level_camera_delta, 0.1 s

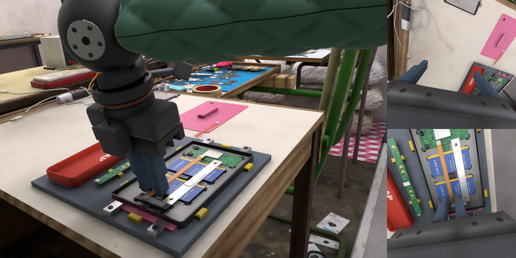R -69 222 366, 11 98 15, 82 0 -57, 16. L -235 18 742, 0 100 0, 88 0 -48, 110. Camera 253, -2 37 93, 100 6 0

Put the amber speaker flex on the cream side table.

R500502500500500500500 L500500499500500500500
